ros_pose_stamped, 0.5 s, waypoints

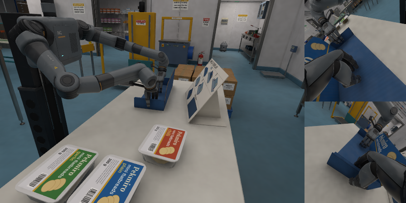R 587 -19 40, 0 4 -100, 10 99 4, 25, tips 17 26 124, 25 67 125, 6 67 125, -14 68 121. L 605 258 20, 0 0 -100, 11 99 0, 22, tips 18 -29 123, 25 -67 124, 6 -67 124, -14 -68 121. Base. Camera 717 -943 476, -11 90 -42, 99 13 3
right_pose: {position: {x: 0.5874, y: -0.0188, z: 0.0396}, orientation: {x: -0.052, y: -0.998, z: -0.021, w: 0.001}}
right_gripper: {position: 0.0246}
right_thumb: {thumb_x: 0.0170, thumb_y: 0.0262, thumb_z: 0.1240}
right_index: {index_x: 0.0254, index_y: 0.0674, index_z: 0.1246}
right_middle: {middle_x: 0.0056, middle_y: 0.0673, middle_z: 0.1248}
right_ring: {ring_x: -0.0144, ring_y: 0.0676, ring_z: 0.1211}
left_pose: {position: {x: 0.6053, y: 0.2578, z: 0.0195}, orientation: {x: -0.054, y: -0.999, z: -0.001, w: 0.001}}
left_gripper: {position: 0.0218}
left_thumb: {thumb_x: 0.0177, thumb_y: -0.0289, thumb_z: 0.1232}
left_index: {index_x: 0.0254, index_y: -0.0672, index_z: 0.1241}
left_middle: {middle_x: 0.0056, middle_y: -0.0672, middle_z: 0.1243}
left_ring: {ring_x: -0.0145, ring_y: -0.0684, ring_z: 0.1211}
base: {forward: 0.0000, left: 0.0000, turn_left: 0.000}

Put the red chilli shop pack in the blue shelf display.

right_pose: {position: {x: 0.5883, y: -0.0188, z: 0.1132}, orientation: {x: -0.052, y: -0.999, z: -0.001, w: 0.003}}
right_gripper: {position: 0.0241}
right_thumb: {thumb_x: 0.0172, thumb_y: 0.0263, thumb_z: 0.1240}
right_index: {index_x: 0.0253, index_y: 0.0676, index_z: 0.1246}
right_middle: {middle_x: 0.0056, middle_y: 0.0667, middle_z: 0.1242}
right_ring: {ring_x: -0.0141, ring_y: 0.0678, ring_z: 0.1212}
left_pose: {position: {x: 0.6065, y: 0.2594, z: 0.1059}, orientation: {x: -0.054, y: -0.999, z: -0.001, w: 0.001}}
left_gripper: {position: 0.0257}
left_thumb: {thumb_x: 0.0167, thumb_y: -0.0259, thumb_z: 0.1232}
left_index: {index_x: 0.0254, index_y: -0.0683, index_z: 0.1251}
left_middle: {middle_x: 0.0056, middle_y: -0.0674, middle_z: 0.1244}
left_ring: {ring_x: -0.0145, ring_y: -0.0677, ring_z: 0.1216}
